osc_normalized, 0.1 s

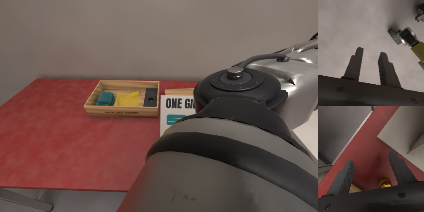R -78 -616 83, -45 11 -89, 24 97 0, 61. L 330 230 138, 0 0 -100, -81 -59 0, 28. Base. Head -62 44. Camera 79 -72 526, 34 -63 -69, -88 -47 0

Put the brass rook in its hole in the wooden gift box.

[0.000, 0.000, 0.000, 0.000, 0.000, 0.000, -0.11, 0.000, 0.000, 0.000, 0.000, 0.000, 0.000, 0.49, 0.000, 0.000, 0.000, 0.000, 0.000]
